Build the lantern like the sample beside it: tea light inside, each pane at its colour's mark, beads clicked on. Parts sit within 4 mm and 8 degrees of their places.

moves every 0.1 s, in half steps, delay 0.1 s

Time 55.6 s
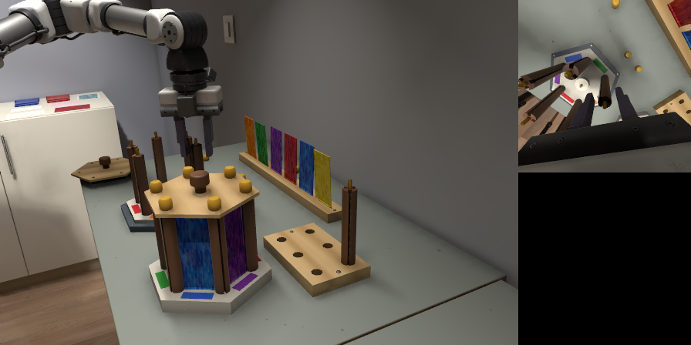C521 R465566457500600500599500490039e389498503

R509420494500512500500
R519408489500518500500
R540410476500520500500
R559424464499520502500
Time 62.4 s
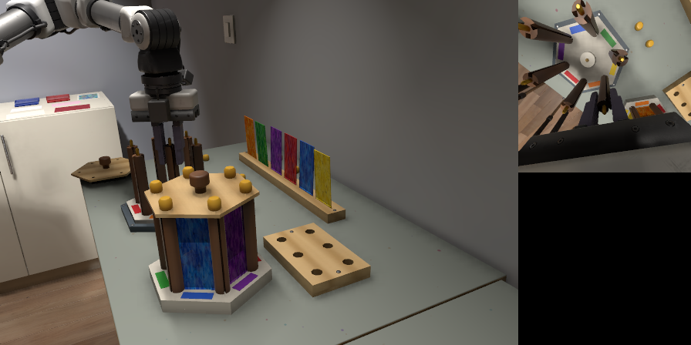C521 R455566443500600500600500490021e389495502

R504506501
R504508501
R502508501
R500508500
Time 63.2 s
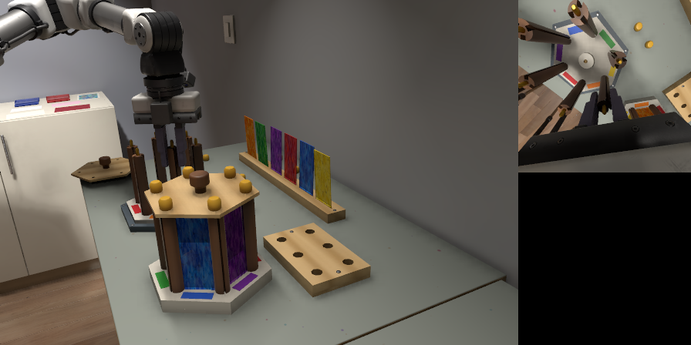C521 R456567443500600500600500490021e390495502

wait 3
R498500499
hold
R499502497
R499508497
R500512500
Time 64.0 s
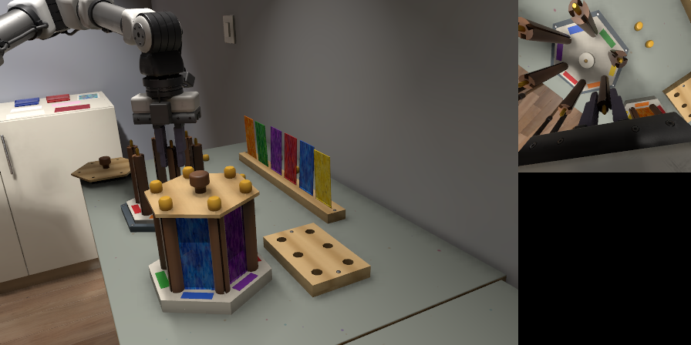C521 R456567443500600500600500490021e390495502

R500512500
R500510500
R500512500
R500510500
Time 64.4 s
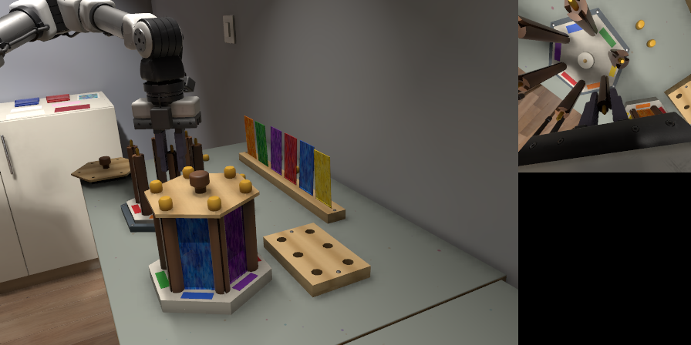C521 R456570443500600500600500490021e390497503

hold
R500500500
hold
hold
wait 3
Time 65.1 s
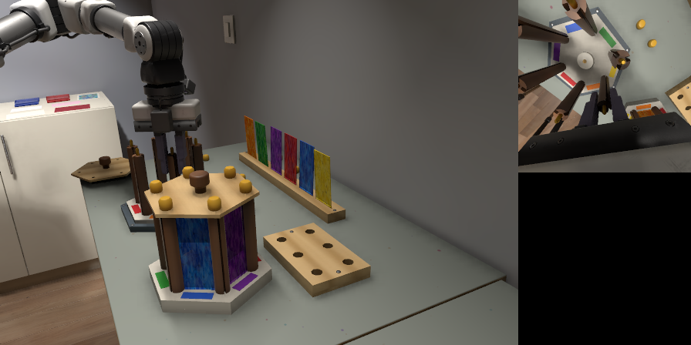C521 R456571443500600500600500490021e391497503

R500500500500500500518
hold
hold
hold
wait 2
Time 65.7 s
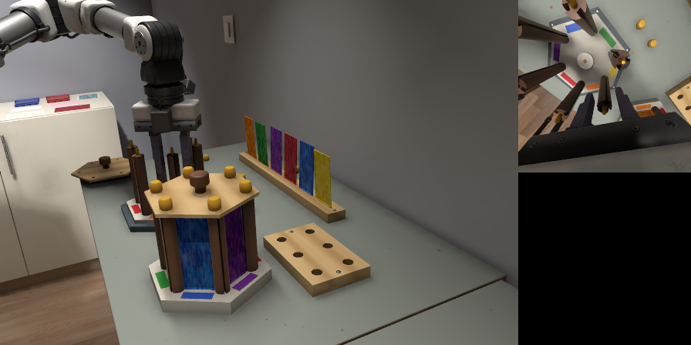C521 R456571443500600500600500490039e391497503

hold
hold
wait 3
R500480500
R500458500
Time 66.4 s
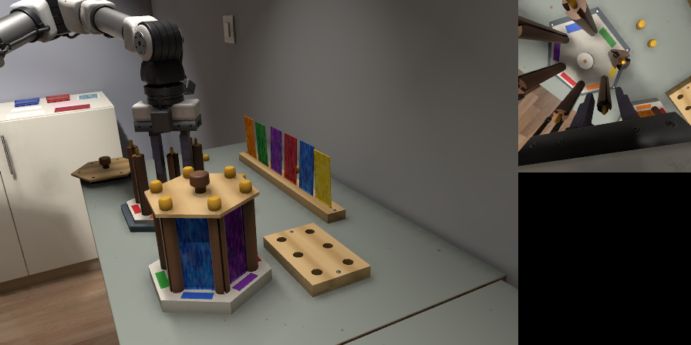C521 R456570443500600500600500490039e390496503

R500440500500496500500
R504430501500494500484
R514414504500488500500e498486496
R525404509500484500500e508494495
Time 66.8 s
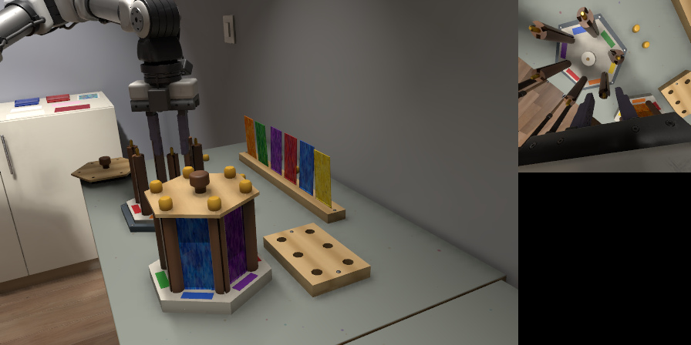C521 R456559443500600500600500493039e389492502

R547414519500482500500e524490489
R572438528500482500500e541482481
R594474532500482500500
R602506533500482500500
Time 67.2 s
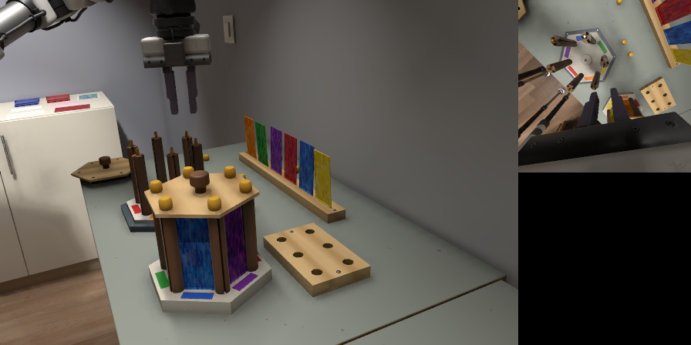C521 R465542447500600500600500505023e393490499

R606524528500480500500
R608530520501480498500
R609530509503482499500
R610532500503482499500
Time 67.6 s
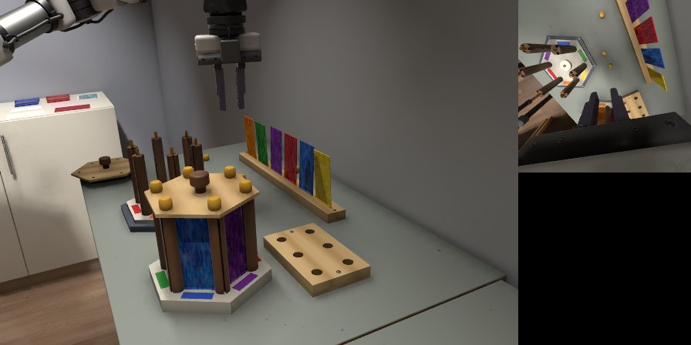C521 R487545452500600499598500519023e408492494

R609532487501482498500
R610532478501482498500
R606536473501482498500
R597546472501482498500
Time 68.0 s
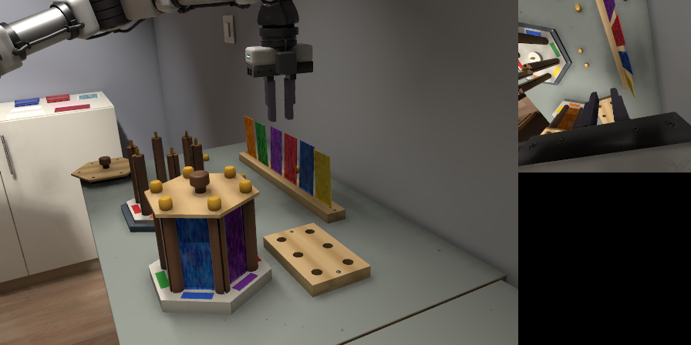C521 R509551451499600499595501531023e426497483

R571554479501486498500
R542556487501490498500
R519538496502494497500
hold
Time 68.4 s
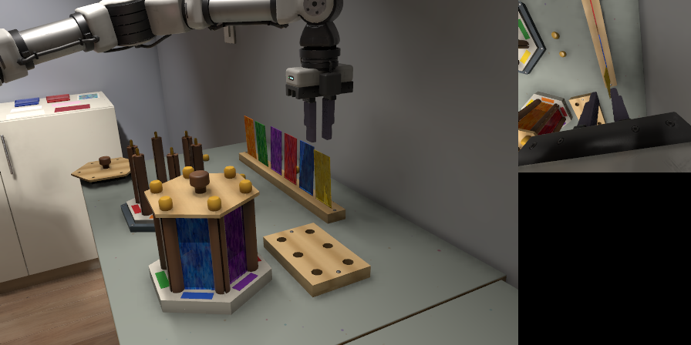C521 R524560446499600499591501541023e438504472

hold
hold
R502524504
R506548506500502500500
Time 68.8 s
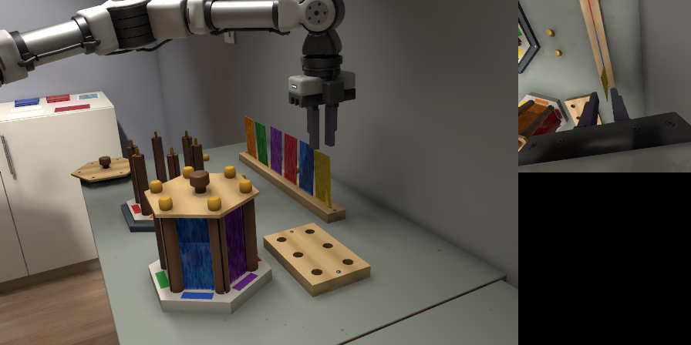C521 R525562446500600500591500542023e439504471

R506560506
R503554502
R500534500
hold
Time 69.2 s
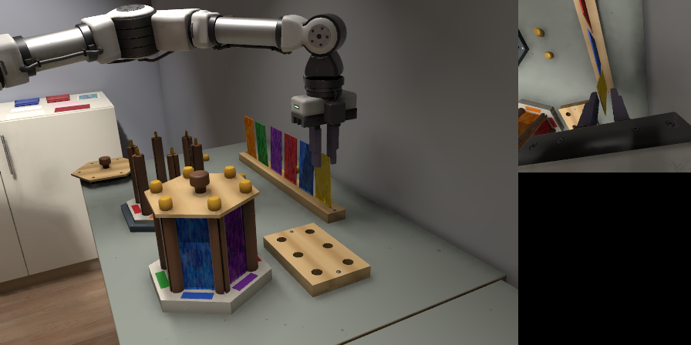C521 R526574447500600500591500541023e440510472

hold
R500498500500500500495
hold
R500500500
hold
